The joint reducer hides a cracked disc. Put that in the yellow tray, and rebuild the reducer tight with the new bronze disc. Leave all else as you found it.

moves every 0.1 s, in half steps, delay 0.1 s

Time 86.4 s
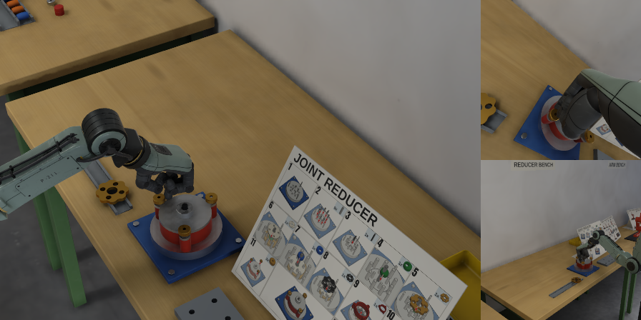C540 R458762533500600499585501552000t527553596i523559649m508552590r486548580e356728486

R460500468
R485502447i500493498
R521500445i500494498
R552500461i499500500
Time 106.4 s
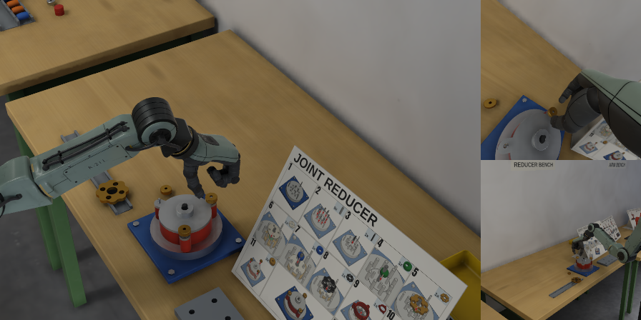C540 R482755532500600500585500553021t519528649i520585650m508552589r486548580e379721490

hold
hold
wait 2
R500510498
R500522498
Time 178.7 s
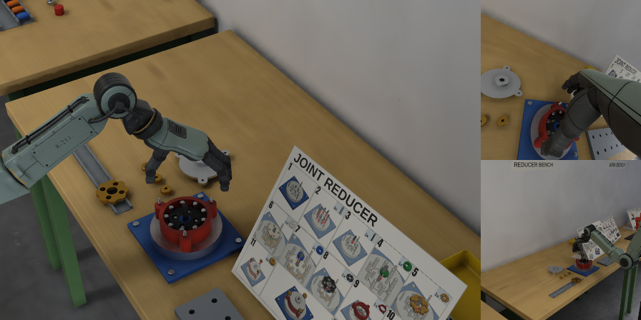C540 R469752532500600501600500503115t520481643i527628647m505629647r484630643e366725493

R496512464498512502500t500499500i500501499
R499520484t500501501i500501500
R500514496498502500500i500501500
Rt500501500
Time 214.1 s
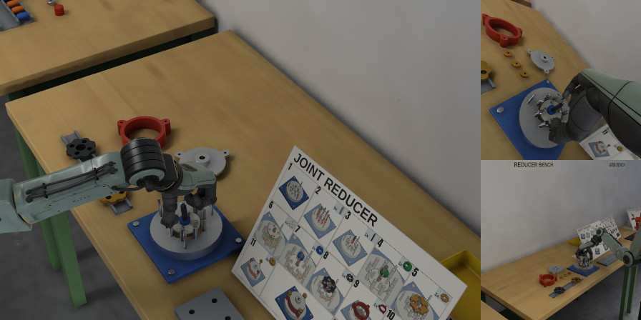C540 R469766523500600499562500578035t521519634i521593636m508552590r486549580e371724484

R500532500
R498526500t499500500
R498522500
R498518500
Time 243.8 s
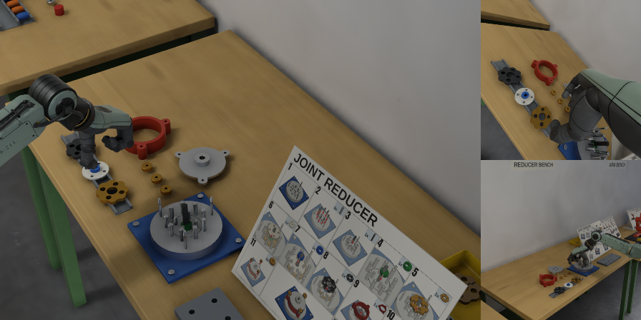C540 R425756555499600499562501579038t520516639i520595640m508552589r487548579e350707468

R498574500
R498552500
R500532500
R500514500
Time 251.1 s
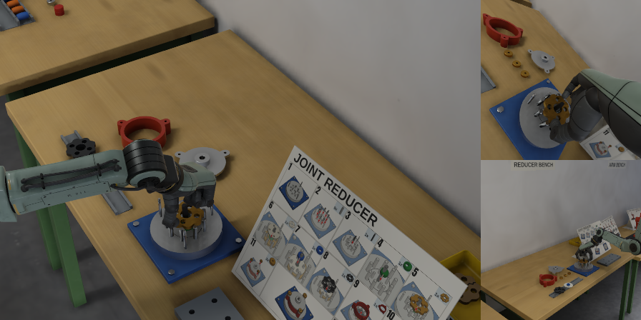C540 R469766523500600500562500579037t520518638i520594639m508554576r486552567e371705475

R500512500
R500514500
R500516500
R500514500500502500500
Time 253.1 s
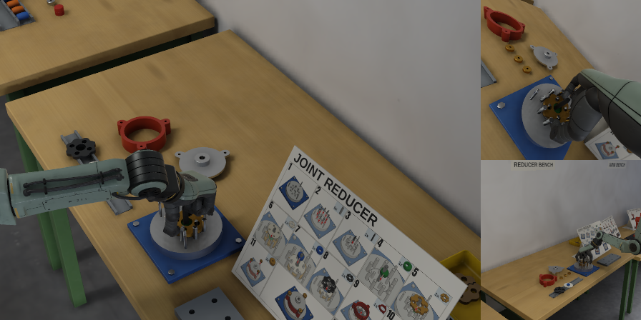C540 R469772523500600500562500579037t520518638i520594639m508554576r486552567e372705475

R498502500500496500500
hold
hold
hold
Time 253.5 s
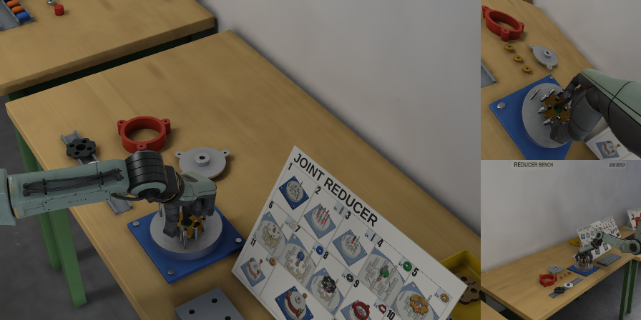C540 R469772523500600500562500579037t520518638i520594639m508554576r486552567e372705475

hold
R500502500
R500504500
R500504502
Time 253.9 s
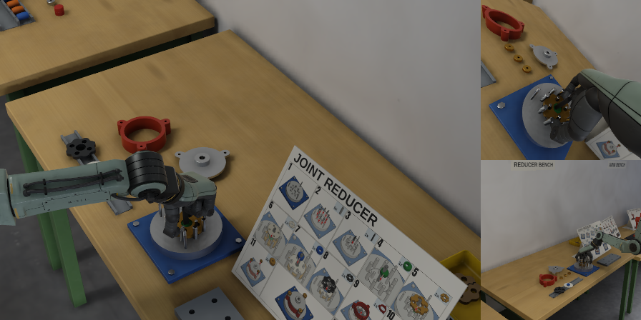C540 R469772522500600500562501579037t520518638i520594639m508554576r486552567e372705475

R500502502
R500500500
R500500500
hold
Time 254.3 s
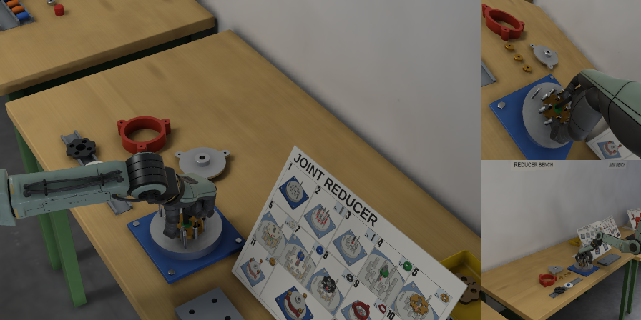C540 R469773523500600500562501579037t519518638i520594639m508554576r486552567e372705475

hold
R500500500t502515497i502486497
Rt501505499i501495499
Rt500500501i500500501
Rt500499502i500501502
Rt500499503i500502503
Rt500498503i500502503
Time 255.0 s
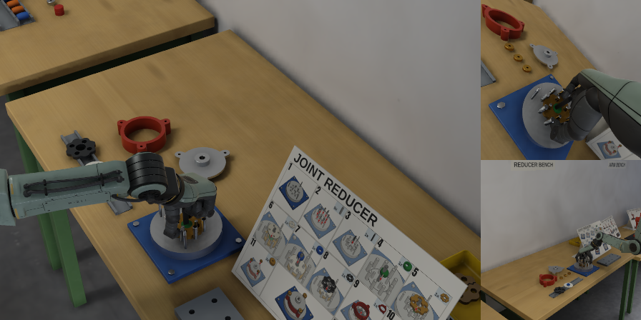C540 R469773523500600500562500579038t519517639i520595641m508554576r486552567e372705475

hold
hold
Rt500497501
hold
Rt499497501
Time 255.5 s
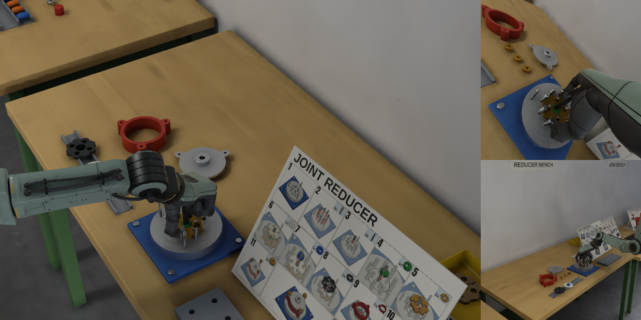C540 R469772523500600500562501579039t519517642i520597643m508554576r486552567e372705475

hold
R498500500
R498490500t500501500
R500476500
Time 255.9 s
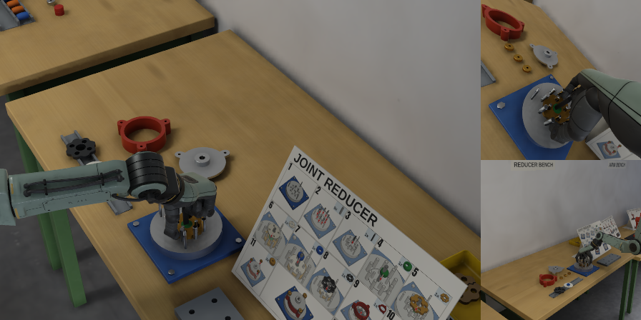C540 R469773523500600500562500579042t518514643i520597643m508554576r486552567e372705475

R500450500i499500500
R500428500
R498426501m500499503r500499502
R492436506t501501497i501499497m500499514r500496512
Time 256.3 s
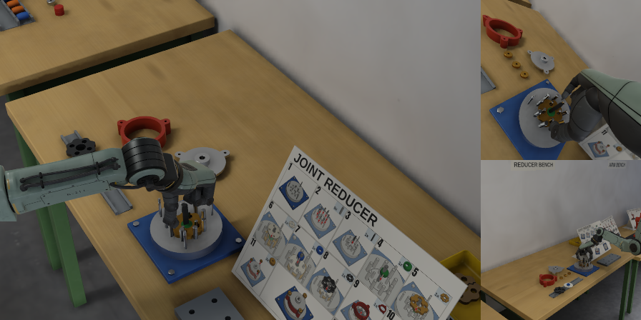C540 R469762523500600500562500579041t519515643i519597643m508554576r486552567e371705475

R478460521t502504493i501497495
R459482539t501506499i501494499m500500507r500499507
R436496560t500500498i500500498m500500502r500500503
R420500575t500502499i500498499r500500501
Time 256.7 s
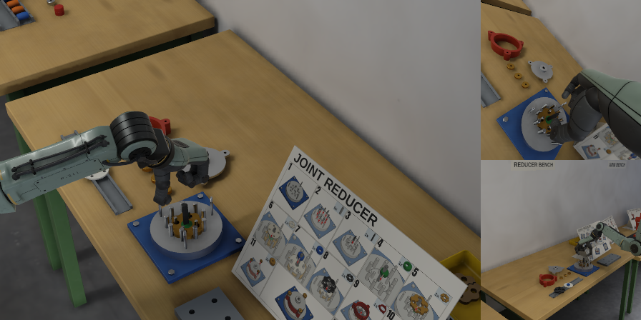C540 R464753527500600500562500579035t520519638i520593639m508552589r487548579e368706475

R407500584t501510497i501491497m500500498r500500498
R402500589t500501499i500501500m500501500r500501500
R404500590t500505499i500496499m500500498r500500499
R406500588t500494498i500505498m500500502r500500502
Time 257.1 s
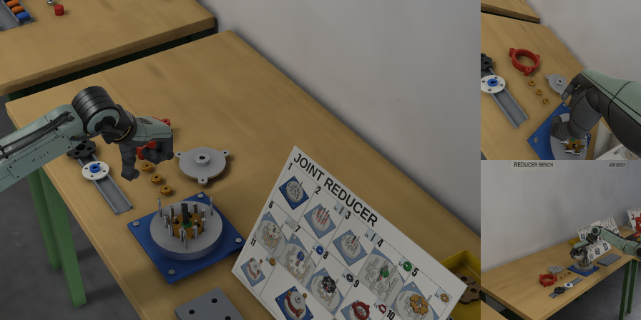C540 R444753546500600499562501579026t521525637i521588638m508552588r487549578e357707474

R406506588t500500499i500499499m499500500r500499500
R407514586t500495499i499504499m500500501r500500501
R421534571
R441554554i500503499m500500501
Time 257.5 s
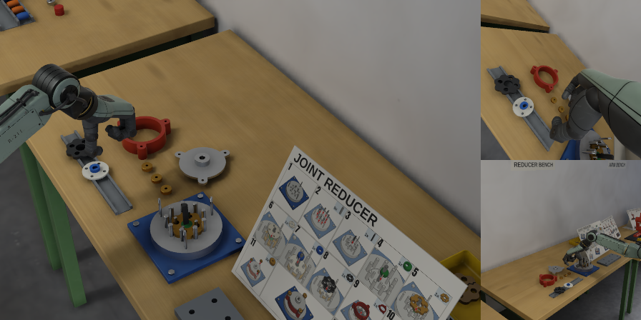C540 R423754565500600499562501579030t520522635i521590637m508552589r487548579e354707473

R465568533
R484572517
R495558505
R500538500
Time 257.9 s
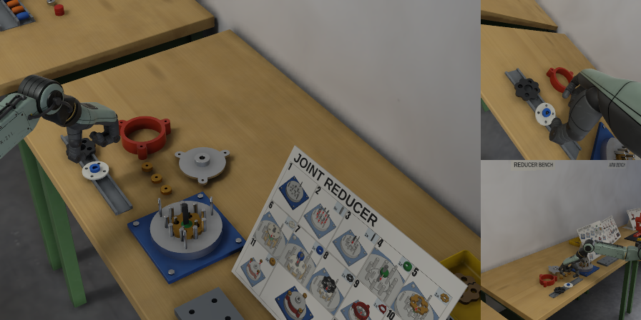C540 R414768574500600499562501579035t520519635i521593636m508552590r487549580e354707474

R502518499
hold
hold
hold
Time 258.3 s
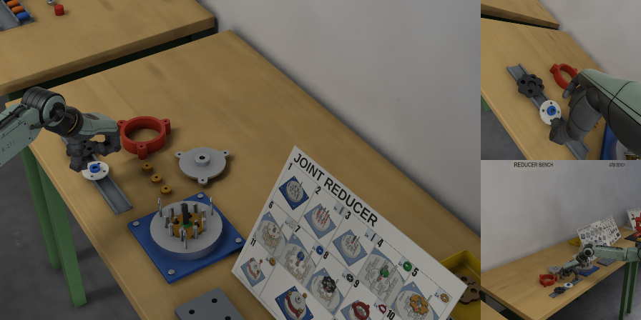C540 R414773574500600500562500579035t520519635i521593636m508552590r487549580e354707474

R500500500
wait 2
R498512500
R498524500
R499530498
R500532498
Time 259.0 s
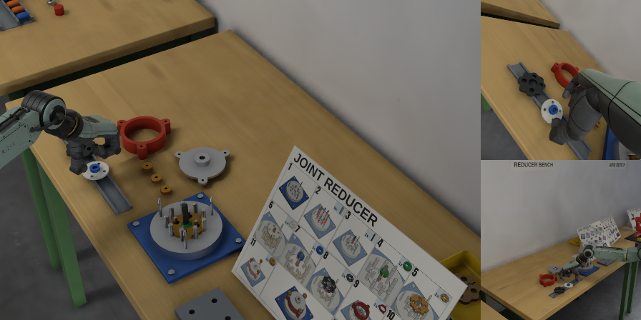C540 R414776574500600500562500579035t520519635i521593636m508552590r487549580e354707475

R500530500
R500522500
R498512500
hold
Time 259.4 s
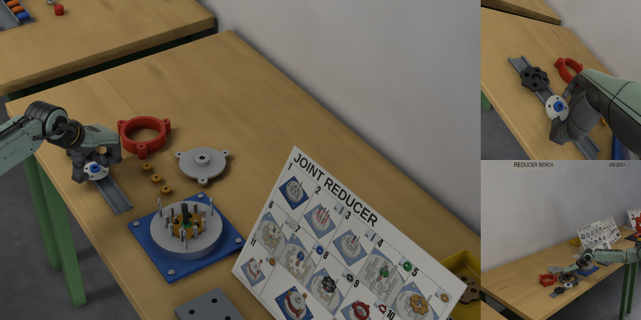C540 R414782574500600500562501579035t520519635i521593636m508552590r487549580e355707475

hold
Rt501502499i500498500
Rt501505499i501495500m500500498r500500499
Ri501495499m500500496r500500496
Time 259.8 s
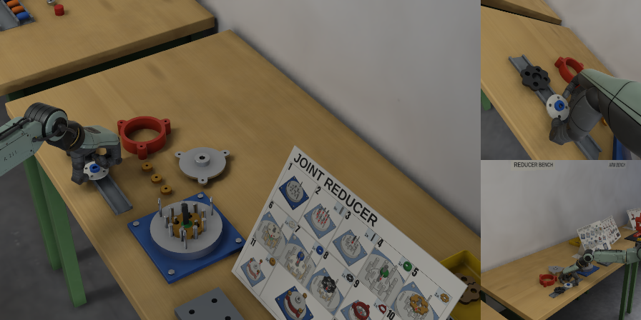C540 R414782574500600500562500579034t521520634i521593636m508552590r487549580e355707475

hold
Ri500496499m500500496r500500496
Rt500504499m500500496r500500497
Rm500500496r500501497
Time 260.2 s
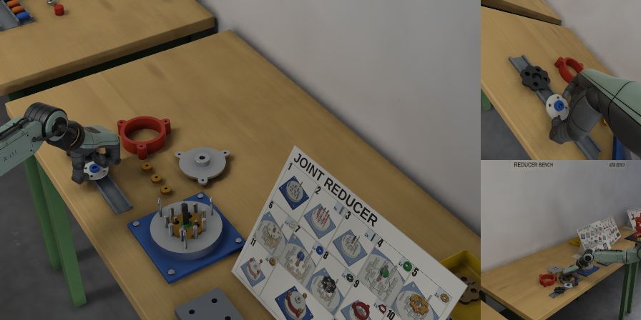C540 R414782574500600500562500579032t521521634i521592635m508553584r487549575e355707475

hold
R500496500
R500490500
R500484500
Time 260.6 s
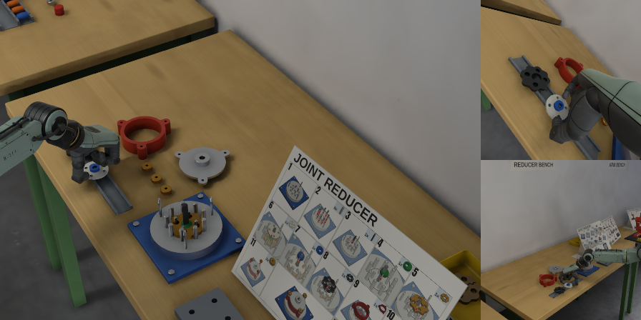C540 R413781574500600500562500579031t520522633i521591635m508552581r487550573e354707475

R500480500t501503499i501497499m500501498r500501498
R500486500t501504499i501496499m501501497r500501497
Rm501500497r500501497
Rm500500497r500501497
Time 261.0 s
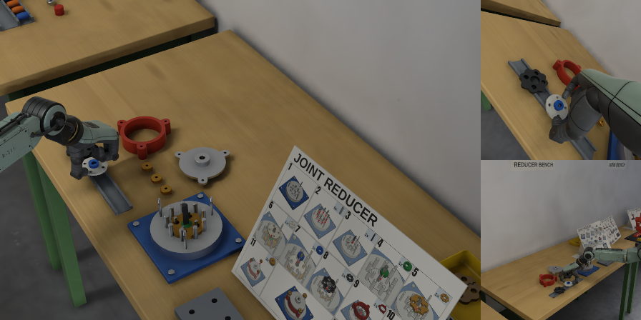C540 R413778573500600500562500579031t521522633i521591635m508553579r486551570e354707475

Ri500495498
R502498500m500501498
R500488500t500505499
R500476500
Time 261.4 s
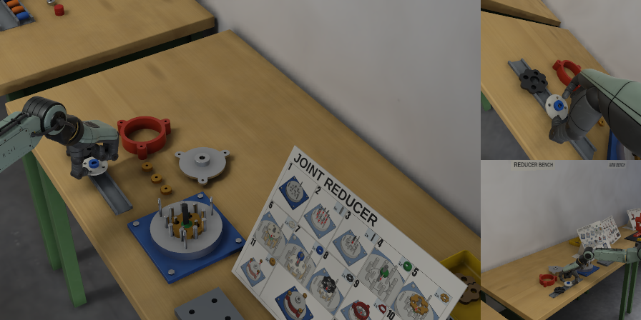C540 R414778574500600500562500579032t521522633i521590635m508554576r486552568e354707475

R500456498
R505436495
R515420487
R527412476
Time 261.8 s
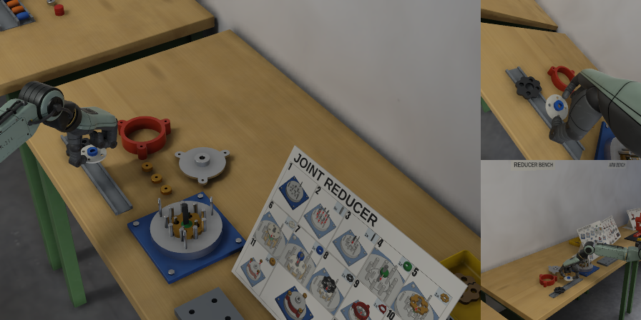C540 R414766573500600500562500579032t521522633i521590635m508554576r486552568e353707473

R548424456
R567444438
R582468425
R590486417
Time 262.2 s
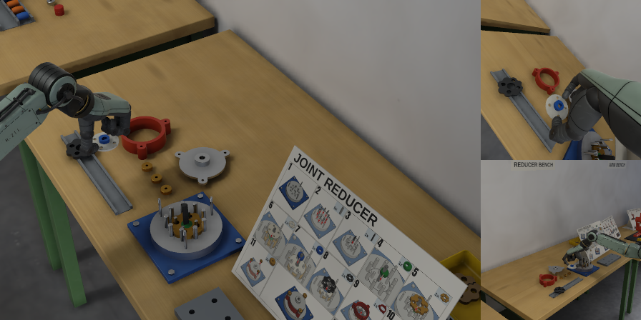C540 R426751562500600501562500579032t521522633i521590635m508554576r486552568e354707473

R593498414
R593500414
R595500414
R593500416
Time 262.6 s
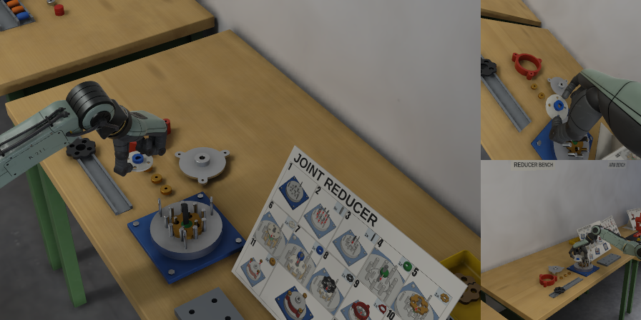C540 R447750543499600501561500579032t521522633i521590635m508554576r486552568e358707474

R587500423
R574500432
R559498446
R540492463
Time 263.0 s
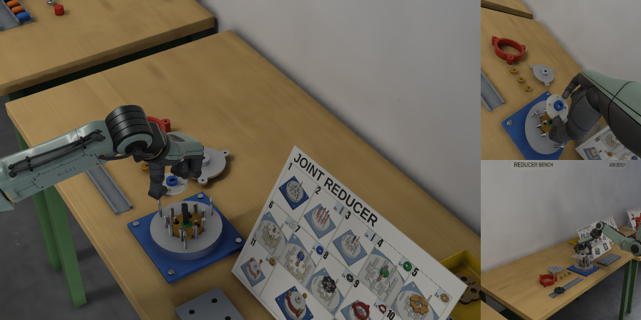C540 R465751526499600500562500579032t521522633i521590635m508554576r486552568e368706475

R522478479
R510464492
R502464499
R500474500
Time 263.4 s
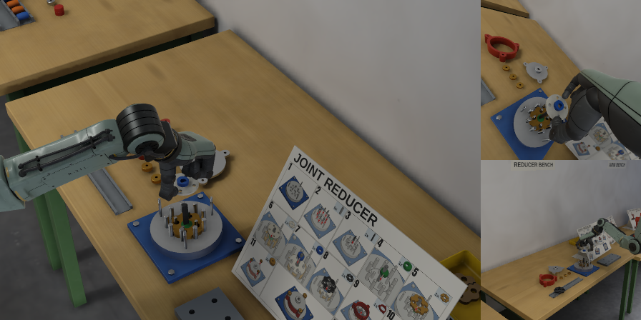C540 R469745522500600500562500579032t521522633i521590635m508554576r486552568e373705475

R500486500
hold
hold
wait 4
R498512500
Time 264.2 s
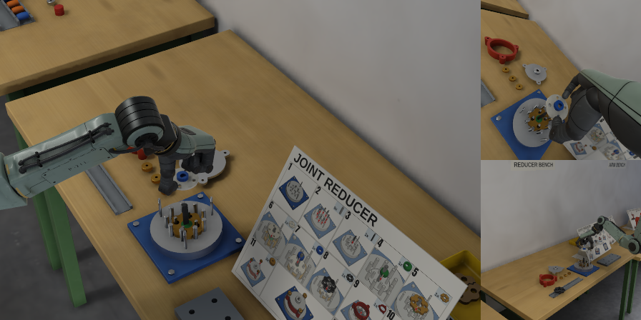C540 R469742522500600500562500579032t521522633i521590635m508554576r486552568e374705476

R498524501
R498534501
R500540502
R500544500
